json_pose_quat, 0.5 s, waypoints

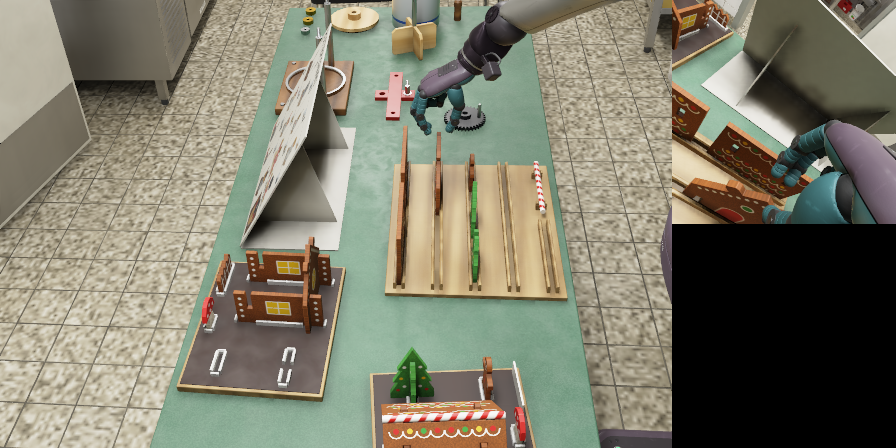R 505 -362 174, 0 0 -100, 100 0 0, 26, tips 15 26 124, 23 67 126, 6 67 125, -10 40 66, -21 39 59. Base. Camera 521 968 1058, 11 -76 -64, -99 -10 -6
{"arm": {"position": [0.505, -0.362, 0.174], "rotation": [0.001, 0.708, 0.706, 0.001], "gripper": 0.026, "thumb": [0.015, 0.026, 0.124], "index": [0.023, 0.067, 0.126], "middle": [0.006, 0.067, 0.125], "ring": [-0.010, 0.040, 0.066], "little": [-0.021, 0.039, 0.059]}, "base": [0.000, 0.000, 0.000]}

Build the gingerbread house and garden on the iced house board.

{"arm": {"position": [0.505, -0.364, 0.171], "rotation": [0.004, 0.707, 0.708, -0.002], "index": [0.023, 0.067, 0.125], "little": [-0.021, 0.040, 0.059]}}
